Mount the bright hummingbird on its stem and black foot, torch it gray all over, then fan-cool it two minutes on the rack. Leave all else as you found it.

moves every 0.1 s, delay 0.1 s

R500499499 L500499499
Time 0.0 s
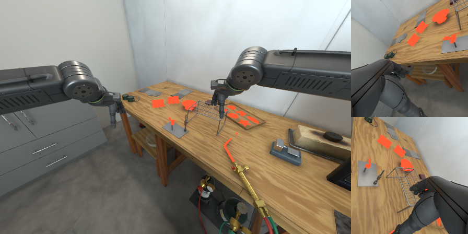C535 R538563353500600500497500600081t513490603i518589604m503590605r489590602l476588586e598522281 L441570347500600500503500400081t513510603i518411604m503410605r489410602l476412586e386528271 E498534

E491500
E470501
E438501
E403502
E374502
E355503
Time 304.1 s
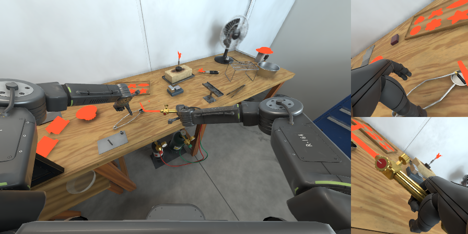C549 R501635368493596526483474595000t492521600i516527569m508529553r492526554l484525556e573568308 L423632373504600501578498438069t513501605i520420606m506420605r491466555l482467550e404552301 E500549

R503502495497494496500 L498520497505509512500e503517503
R502506496 L498521498e502522501
R501508497 L498522498
R501510498 L498523498501501501500
R500509498 L499520498
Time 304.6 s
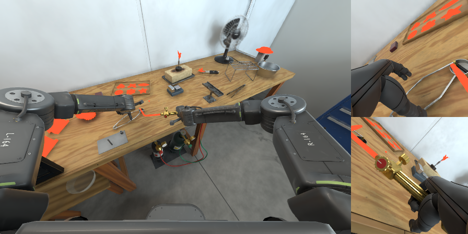C549 R502636367496597523477477595000t492521600i516527569m508529553r492526554l484525556e573567308 L422639373494600505573508432069t513501605i520420606m506420605r491466555l482467550e404557301 E500549

R501507498 L500516498
R501504498 L501509499
hold
R500499499
hold
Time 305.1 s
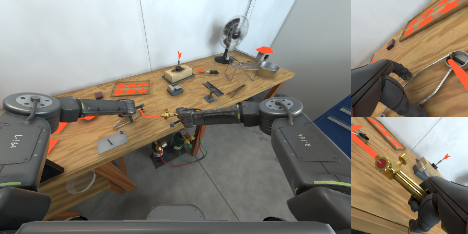C549 R502639367496597523477477595000t492521600i516527569m508529553r492526554l484525556e573569308 L421644373493600506573509432069t513501605i520420606m506420605r491466555l482467550e405561301 E500549

hold
hold
Lt500501500i500499500
Lt500495500i500505500m500506500
Lt500490500i500510500m500510500
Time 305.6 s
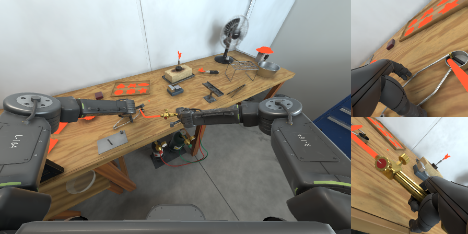C549 R502639367496597523477477595000t492521600i516527569m508529553r492526554l484525556e573569308 L422644373494600506573509432069t513502605i520419606m506420605r491466555l482467550e405561301 E500549

Lt500495501i500501500m499502500
Lt501481499i500508500m499508499r500500498l500500498
Lt500498500i500503500m500503500r500501500l501500500
Lt500507499i500498499m501500500r500500501l500500501
Lt500490499i500504500m500507499r500500499l501500500
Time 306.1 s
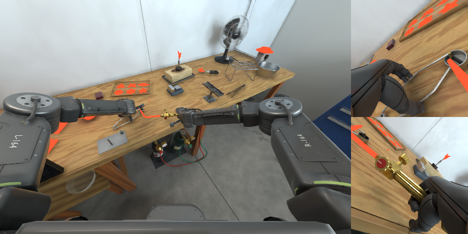C549 R502639367496597523477477595000t492521600i516527569m508529553r492526554l484525556e573569308 L422644373493600506573509432054t513493605i520427606m505427605r492467555l482467549e405561301 E500549

Lt502471496i499512500m499515497r500500498l500500498
Lt503460489i499520498m499521494
Lt502467491i499517498m500519495r500500497l501500498
Li499517497m500518496l501499498
Lt498528505i501488501m500485504r500500502l500500502
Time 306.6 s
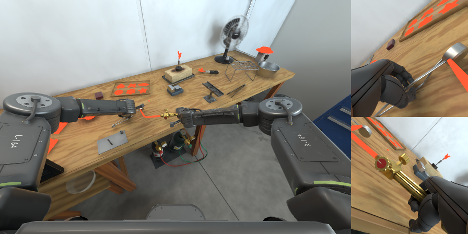C549 R502639367496597523477477595000t492521600i516527569m508529553r492526554l484525556e573569308 L421644373493600506573509432002t515460598i519444604m505447601r492466552l483467547e405561301 E500549

Lt498536508i501484502m500481505r500499503l500500503
Lt498529505i501486501
Lt499510501r500500501
hold
hold
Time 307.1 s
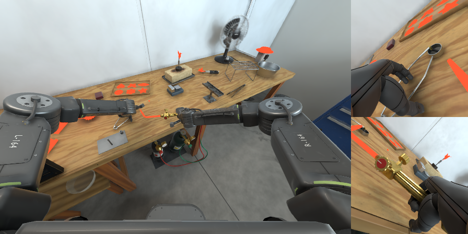C549 R502639367496597523477477595000t492521600i516527569m508529553r492526554l484525556e573569308 L422644373494600506573509432050t512492605i520430605m505430605r492466555l482467550e405561301 E500549

R500496501501501501500 L500493499
R499495503502502502500 L500487499
R498493507503503503500 L501476499
R497492510504504504500 L501467498
R496490512504504505500 L501456498
R496490513505504505500 L502449499e492473494
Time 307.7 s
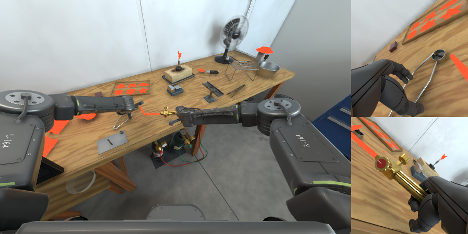C549 R501638369494596526481474594000t492521600i516527569m508529553r492526554l484525556e572570308 L422637373494600506573509432049t512492605i520430605m505430605r492466555l482467550e403558301 E500549

R495489513505505506500 L507449500501497496500e495475496
R496489514505505505500 L513455502501494492500e499480498
R496489514505505505500 L520465504502490488500e503486500
R496489514505505505500 L526475505503488485500
R496490514505505506500 L530480506503487483500
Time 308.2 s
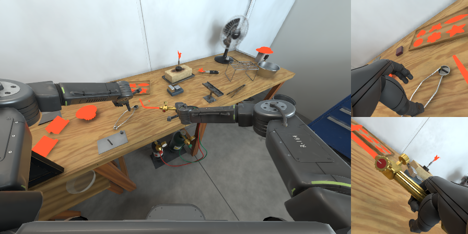C549 R499635376489594532488467594000t492521600i516527569m508529553r492526554l484525556e570572308 L426621374501600507577504437049t512492605i520430605m505430605r492466555l482467550e401549299 E500549

R496490513505505506500 L531483506504486482500
R496489513505505505500 L532484506504486481500
R496489513505505505500 L532485506504486481500
R496489514505505505500 L532485506504486481500
R496490514505505505500e488503502 L532486506503485481500
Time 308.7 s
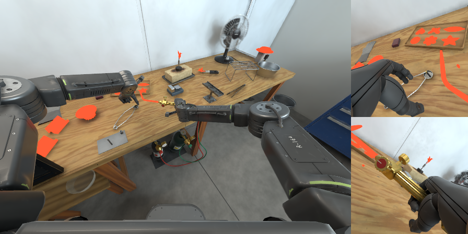C549 R497631381485591539497461592000t492521600i516527569m508529553r492526554l484525556e567574308 L438614377523596514586486452049t512492605i520430605m505430605r492466555l482467550e404549300 E500549

R496490514505505505500e488503502 L532485506504485481500
R496490513505505505500e489503501 L532485506504485481500
R496489513505505506500e489504501 L532485506504486481500
R495489513505505506500e486504502 L532486506504486480500
R495489513505505506500 L533486506504486480500
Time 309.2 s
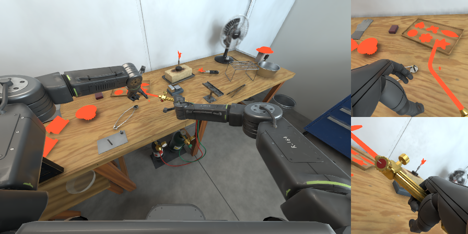C549 R494628388481587546507455589000t492521600i516527569m508529553r492526554l484525556e563575309 L452608381544586527588464469049t512492605i520430605m505430605r492466555l482467550e407550303 E500549

R496489513505505505500 L533486505504486481500
R496490513505505505500 L533486505504486481500e511502506
R496490513505505505500 L532486505504486481500e511502506
R496491511504504504500 L528488504503487484500e511500505
R497492509504503503500 L522490503502490487500
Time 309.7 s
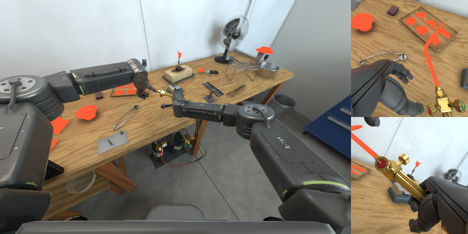C549 R493625393479583552515450586000t492521600i516527569m508529553r492526554l484525556e559577309 L464604384557572539582446482049t512492605i520430605m505430605r492466555l482467550e410551304 E500549

L514493502502494492500
R499495502 L508496500501497495500
hold
hold
hold
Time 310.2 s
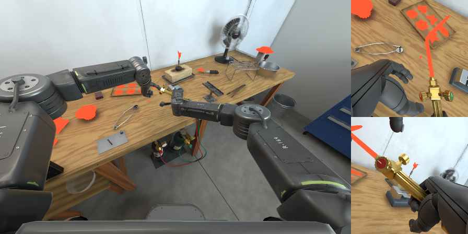C549 R492623396478581555518448584000t492521600i516527569m508529553r492526554l484525556e556577309 L468601385560566544577438487049t512492605i520430605m505430605r492466555l482467550e412550305 E500549

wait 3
L503501500t500497500i500505500m500505500
L506504502
L510508504t500496500i500505500m500505500
L513511506501499500500t500497500i500504500m500505500
L514512507t500496500i500503500m500503500
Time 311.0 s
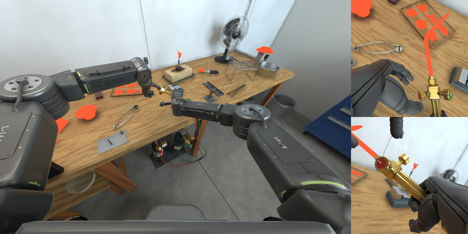C549 R492623396478581555518448584000t492521600i516527569m508529553r492526554l484525556e556577309 L469603386561566544577438487042t512489605i520435605m505434605r492466555l482467550e413551306 E500549

L514512507t500496500
L511510506t501492499i500504500m500504499
L508508504t500498500i500501500m500501500
L505504502
Lm500498500
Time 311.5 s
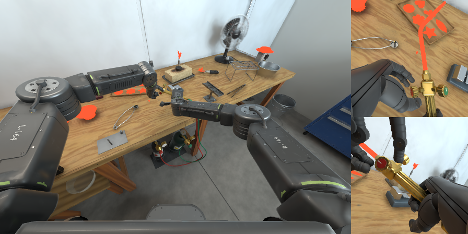C549 R492623396478581555518448584000t492521600i516527569m508529553r492526554l484525556e556577309 L474607389560566545577438487030t513482605i520439605m505440605r492466555l482467550e419554308 E500549

Lt500501500i500499500
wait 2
Lt500496500i500503500m500502500
Lt500494500i500505500m500504500
Lt500494500i500505500m500504500
Lt500494500i500505500m500504500
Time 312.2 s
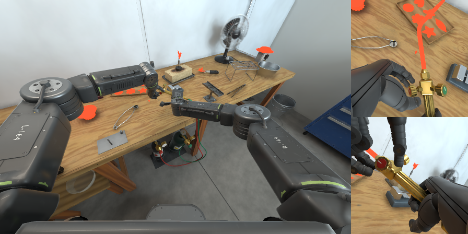C549 R492623396478581555518448584000t492521600i516527569m508529553r492526554l484525556e556577309 L475608389560566545577438487026t513480605i520442605m505440605r492466555l482467550e420554308 E500549

Lt500495500i500505500m500504500
Lt500495500i500505500m500504500
Lt500500499m500504500
Li500500499m500504500
Lt500497499i500502499m501500500
Lt501482495i499508498m500505498r500500499l500500499
Lt503469487i497515495m499512494r500500498l500500498
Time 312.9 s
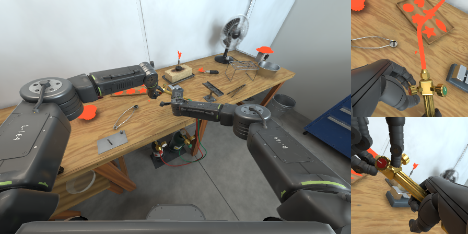C549 R492623396478581555518448584000t492521600i516527569m508529553r492526554l484525556e556577309 L475608389560566545577438487017t513476604i520446605m505446605r492466555l482467550e420554308 E500549

Lt505462480i496520492m499518491r500500497
Lm499518491l501500498
Li498519492r500500498l501500498
L500499498t508465481i500520492r500500498
Lr500500498l500500498
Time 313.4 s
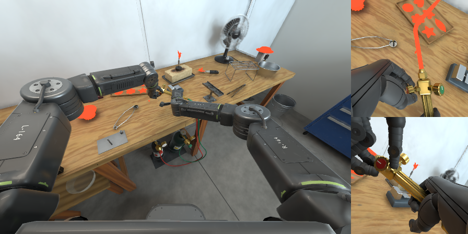C549 R492623395478581555517448584000t492521600i516526568m508528553r492526554l484525556e556577309 L475608389560566545577438487012t509472604i517448605m501448605r492466552l483467547e420554308 E500549

hold
Li495517492r500500498l500500498
Rt501499501r500503497
Ri500498497r501503497
Ri500498496 Lt505468482i495519491m505515491r500499499l500499499
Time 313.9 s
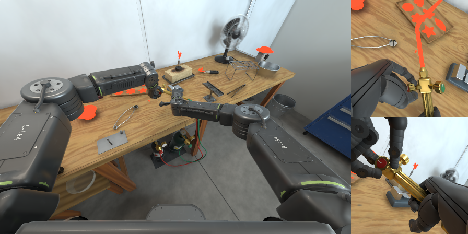C549 R491623395479581555518448584000t492521600i516527568m508528553r492526554l484524556e556577309 L475608389561565545577438487008t513470603i521449605m499450604r492467549l482467544e420554308 E500549

Ri500499495r500504499
Ri499499495r499505500 L498500499498499497500
Ri499499495r499505501 L498500499497498493500
L497500499496497489500r499499499l500499499
L497500498496497488500
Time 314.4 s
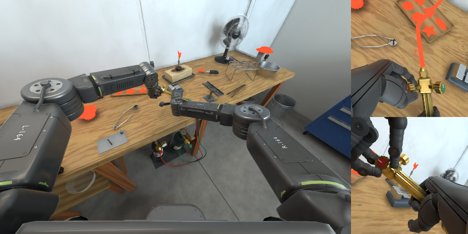C549 R491623396479581555517448584000t493520601i516527565m508528552r493526553l485524555e556577309 L475608389562565545576436488009t513470603i522449605m503448605r492466548l482466543e419555308 E500549

L497499498497498490500
L498499498
hold
hold
hold
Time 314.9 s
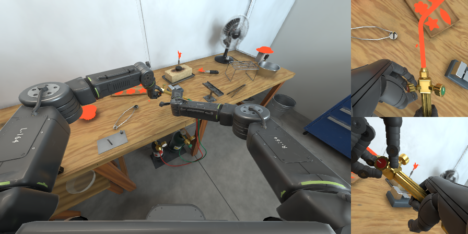C549 R492623395479581555517448584000t493520601i516528565m508528553r493526554l485524556e556577309 L475608389568559544568427492009t511471603i522450604m503448605r491465547l482465543e417557307 E500549

L499499498498499496500
L498499498497498492500
L498500499496497488500
L498500499496497487500
Lt508467482i495519491m501518489r500499499
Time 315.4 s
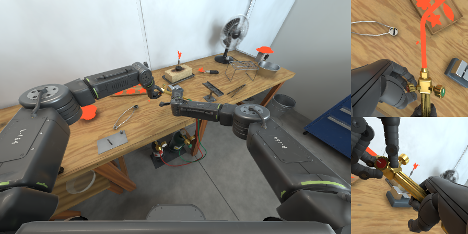C549 R492623395479581555517448584000t493520601i516528565m508528553r493526554l485524556e556577309 L475608389571555544562422495009t510470603i522451604m503448605r491465547l482465543e416558307 E500549

L498499498498499494500
hold
Lt511466481i498517493m500517490
hold
Lt513464480i501513495m498516491
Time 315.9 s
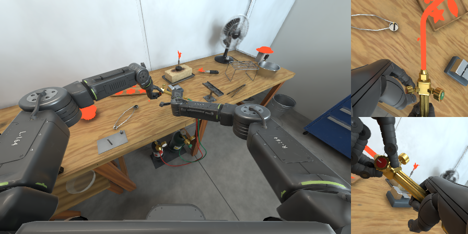C549 R492623395479581555517448584000t493520601i516527564m508528552r493526554l485525556e556577309 L475608390574551543557418498010t507474604i516453603m508448604r491464547l482465542e415560306 E500549

hold
Lt514461479i500510496
L500498498499499496500i497512494
L499499498497498492500
L499499498496497489500
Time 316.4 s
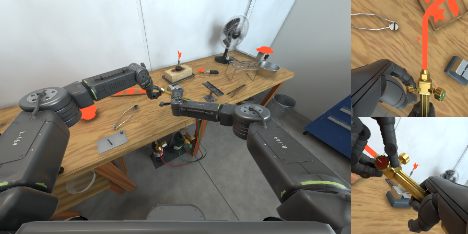C549 R492623395479581555517448584000t493520601i516527564m508528552r493526554l485525556e556577309 L475608389575550543556417498010t509473604i518452604m508448604r491464547l482465542e415560306 E500549

L499500498495497487500t514463479i499513495m496517490
hold
hold
L499499498499499497500
Lt514463478m495519489
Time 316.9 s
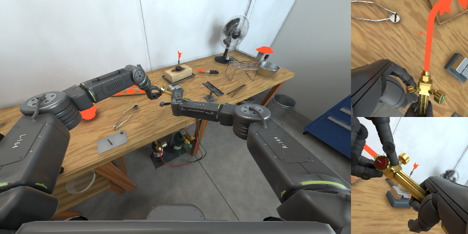C549 R492623396479581555517448584000t493520601i516527564m508528552r493526554l485525556e556577309 L475608390579543544546411504010t510473604i519453604m509447604r491464547l482465542e414563306 E500549

hold
hold
L500499498499499496500
L500499498498499493500e500502500
L499499498496498490500
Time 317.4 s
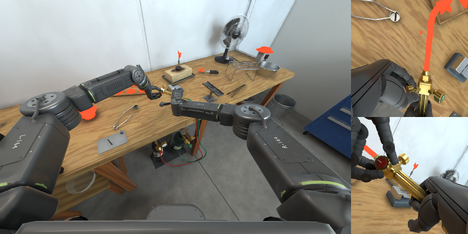C549 R492623395479581554517448584000t493520601i516527564m508528552r493526554l485525556e556577309 L475608390580541544544410504010t512473604i519452604m504448604r491464547l482465542e413563305 E500549

L499499498496498490500
L499499498497498492500
hold
hold
Lt500472484i498512495m500520488
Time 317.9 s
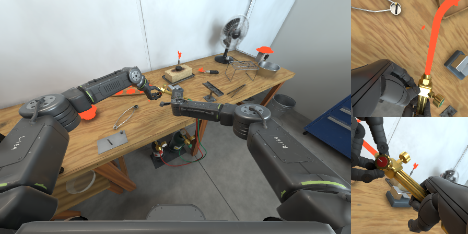C549 R492623395479581554517448584000t493520601i516527564m508528552r493526554l485525556e556577309 L474608390583535544535407508001t522465602i519455603m504449604r491464547l482465542e412565305 E500549

hold
Lt498473484
Lt498478490i499508497m500515492
Lt499492497i500502499m500505498
Lt501500500i500499500m501499500
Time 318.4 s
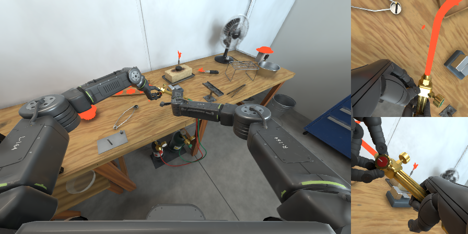C549 R492623396478581555517448584000t493520601i516527564m508528552r493526554l485525556e557577309 L474608390583534544534406508000t521466603i518456604m502449604r491464547l482465542e412565305 E500549

Lt501501500i500499500
Lt500502500i500498500m501499500
Lt500502500i500498500m500498500
Lt498508500i500493500m500494500r500501501l500500501
Lt494517501i500484501m500488500l501502502
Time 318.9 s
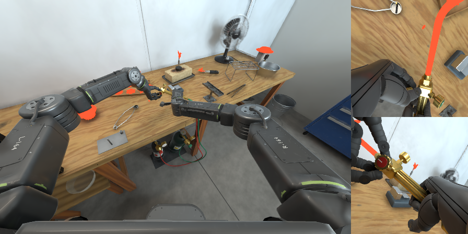C549 R492623396478581555518448584000t493520601i516527564m508528552r493526554l485525556e557577309 L474608390583534544534406509007t522469603i519452604m504446605r491464547l482465542e412565305 E500549

Lt491519501i501482501m501491500r500501505l500501503
Lt493511501i501490501m501496500r500501504l501502504
Lt496503501i501498501l500501505
Lt499499500r500501503
Lt499498500
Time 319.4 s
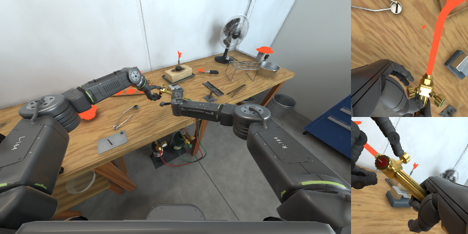C549 R492623396478581555518448584000t493520601i516527564m508528552r493526554l485525556e556577309 L474608390583534544534406509037t513486604i520436605m505436605r491466552l482468548e412565305 E500549

hold
Lr500500502l501500501
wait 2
L500499497
L499498497
L495497495
L490495492
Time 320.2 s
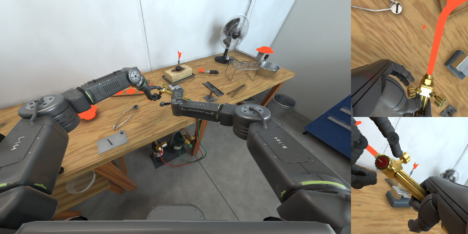C549 R492623396478581555518448584000t493520601i516527564m508528552r493526554l485525556e556577309 L474608389583534544534406509035t513484604i520437606m505437605r492467555l482468550e412565305 E500549

L485492490
L482491488
L482491489
L484493490
L490495492
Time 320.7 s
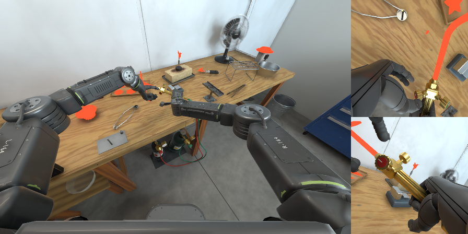C549 R492623396478581555518448584000t493520601i516527564m508528552r493526554l485525556e556577309 L468606386583534545534406509035t513484604i520437606m505437605r492467555l482468550e406564302 E500549

L495497495
hold
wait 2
Lt500501500i500499500m500501500
Lt500506501i499492501m499510496
Lt500515501i496483500m499522482
